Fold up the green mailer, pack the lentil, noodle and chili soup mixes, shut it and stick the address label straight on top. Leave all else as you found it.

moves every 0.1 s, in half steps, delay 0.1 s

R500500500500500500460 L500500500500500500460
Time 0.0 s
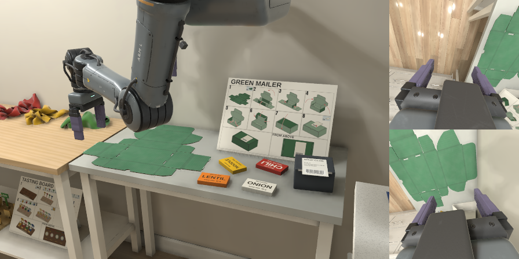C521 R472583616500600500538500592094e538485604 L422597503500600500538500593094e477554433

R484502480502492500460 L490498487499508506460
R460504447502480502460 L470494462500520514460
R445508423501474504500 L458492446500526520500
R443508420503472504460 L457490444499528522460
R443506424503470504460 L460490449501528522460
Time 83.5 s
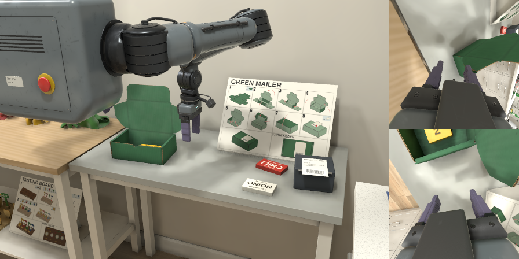C521 R499625557500600500540500592074e545525509 L409614613561576480550443434053e317539573

R602506474500512500500e541498431
R602508472500512500500e534502434
R602508474500512498500e530500437
R602508474500512498500e523504442
R602506474500510500500e519500448
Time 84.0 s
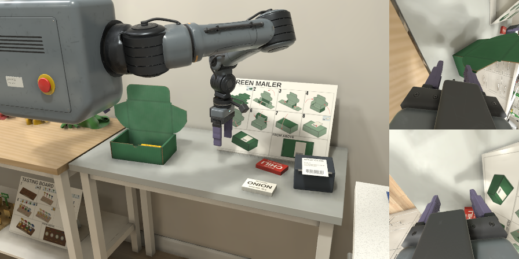C521 R531627549500600500551500586074e557525487 L409614613561577480550443434053e317539573

R602506474500510500500
R602506474500512498500
R600508472500512500500
R596512474500510500500
R579538480500510498500
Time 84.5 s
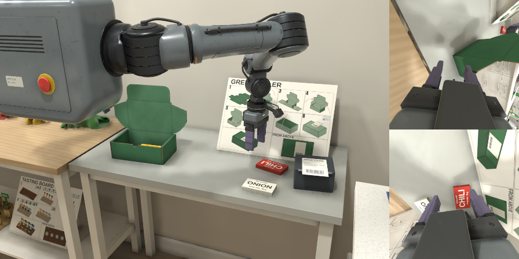C521 R556629542499600500559500581074e560525477 L409614613561577480550443434053e317539574

R554562489
R527546493500502500500
hold
hold
hold
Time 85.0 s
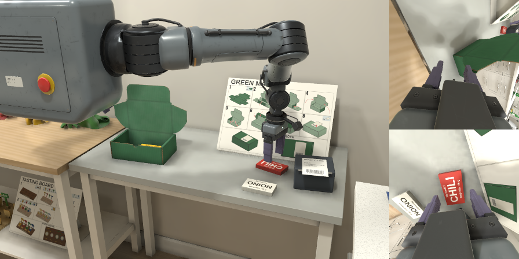C521 R569638539499600500563500578074e560530477 L409614613561577480550443434053e317539574

R498526500500502498500 Le498508500
R496550500
R496550498
R500536500
R500520502
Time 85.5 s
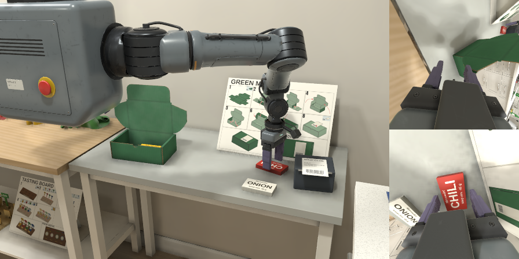C521 R569647539500600500563500577074e559535479 L409614613561577480550443434053e317540573

R500506500
hold
hold
R500500500500500500494
hold
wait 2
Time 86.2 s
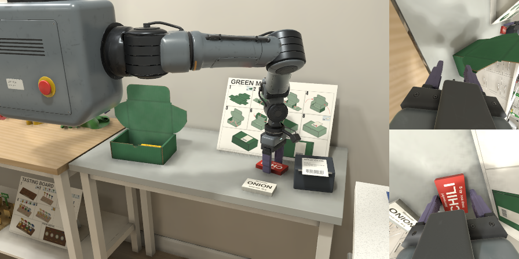C521 R569649539500600500563500577074e559536479 L409614613561577480550443434053e317540573

hold
R500500500500500500494
hold
R500500500500500500494
hold
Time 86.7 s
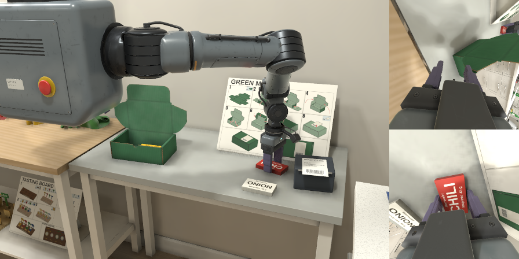C521 R569649539500600500563500577062e559536479 L409614613561577480550443434053e317540573

R500500500500500500494
hold
hold
R500492500
R496454501
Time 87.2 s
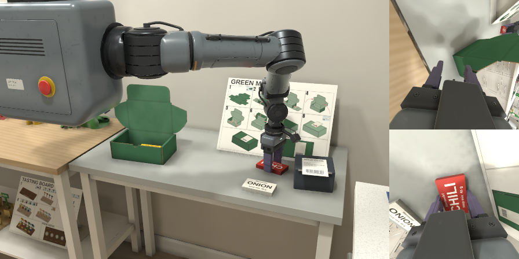C521 R569649539500600500563500577057e559536479 L409614613561577480550443434053e317540573

R487418504
R458420513
R425444519e499474506 Le500502500
R404468524e493482523
R396480525e492492531
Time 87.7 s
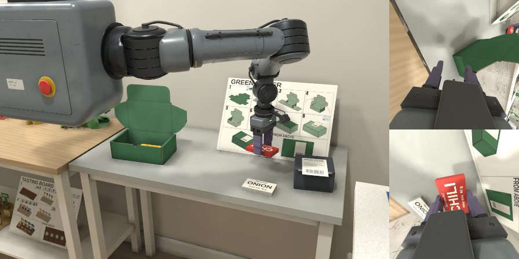C521 R557632542501600500563499577057e560529476 L409614613561576480550443434053e317540573

R396484525e489496539
R398486526e486492547
R398486528
R396486527
R396488525
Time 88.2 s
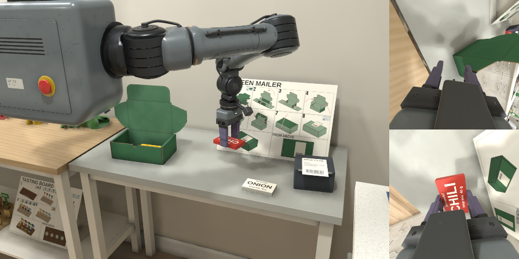C521 R528628549501600500563499577057e557527488 L409614613561577480550443434053e317540573

R396486525
R398486528e461492570
R398486528500498500500
R398488530500492500500
R397494532500488502500
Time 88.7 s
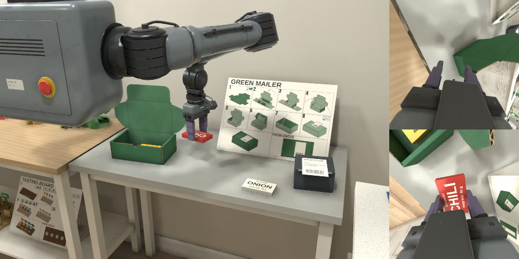C521 R499624556501600500562499578057e547526506 L409614613561577480550443434053e317540573

R399498534500482502500
R399498536500476500500e431496570
R399500538500474500500e417480570
R401502538500474500500e412478564
R405512537500474500500e411496555
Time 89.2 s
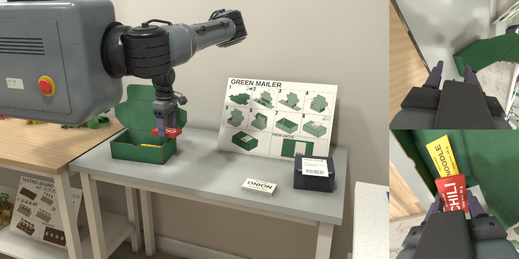C521 R471624566501600500545500589057e528525526 L409614613561577480550443434053e317540573

R415526532500476500500
R447558520502486500500
R479584507502494502500
R498566500
R502532500
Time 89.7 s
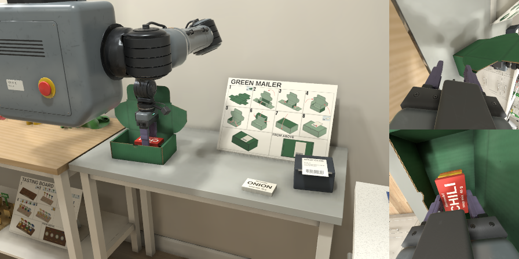C521 R455639572500600500531500595057e509534536 L409614613561577480550443434053e317540573

R502510500
R502502500
hold
hold
hold
R500500500500500498510
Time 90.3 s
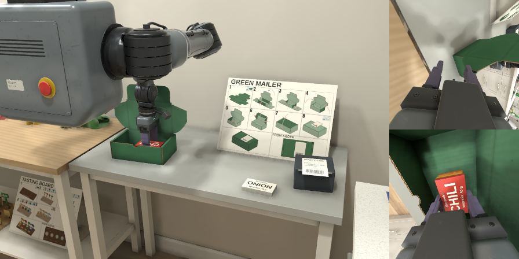C521 R456640572500600500531500595057e509535536 L409614613561577480550443434053e317540573

R500500500500500498509
hold
hold
hold
hold
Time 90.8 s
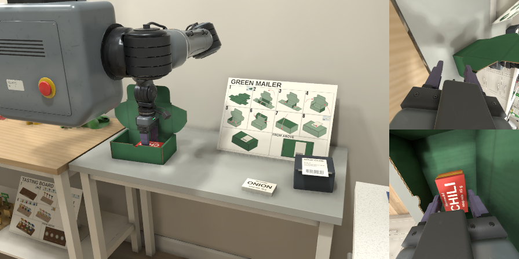C521 R456640572501600500531499595066e509535537 L409614613561577480550443434053e317540573

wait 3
R500498500
R500490500
R502454500
R508420497
R540430485498502500500
R574460473498504500500
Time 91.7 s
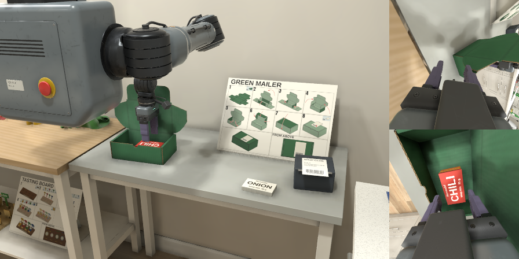C521 R457628571501600501531499595066e512529536 L409614613561577480550443434053e317540573

R593482465500504502500
R597492464500506502500
R591492469499514508500
R579488480500522516500
R564486488500528520500e569498428
